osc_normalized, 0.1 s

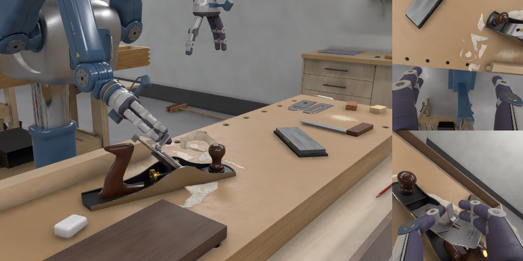R 688 -206 1060, 89 5 -45, 32 -77 55, 24, tips 0 -31 146, 12 10 142, -12 10 142. L 558 117 1216, 0 0 -100, 1 -100 0, 126, tips 0 75 145, 12 -74 147, -12 -74 147. Camera 1274 -805 1337, -60 74 -30, 77 63 1

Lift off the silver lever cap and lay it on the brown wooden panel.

[0.000, 0.000, 0.000, 0.000, 0.000, 0.000, 0.86, 0.000, 0.000, 0.000, 0.000, -0.026, -0.010, 0.000, -0.019, -0.010, 0.000, 0.000, 0.000, 0.000, 0.000, 0.000, -1.00, 0.000, 0.000, 0.000, 0.000, 0.000, 0.000, 0.000, 0.000, 0.000]
